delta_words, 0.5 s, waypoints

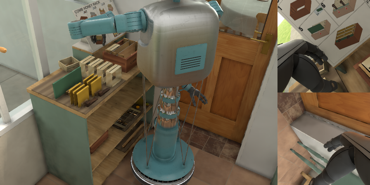R 470 1214 1575, 39 52 -76, 77 27 58, 96, tips 15 -12 123, 21 106 124, 4 106 125. L -239 822 1707, -1 100 1, 86 1 -51, 54, tips 15 -12 124, 24 -81 126, 6 -81 126. Base. Camera 1822, 2 58 81, 100 -3 0

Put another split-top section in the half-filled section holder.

R right 0 L left 67 down 31 near 75 tipnear 1 cw 1 open 1t500500500 B500500500
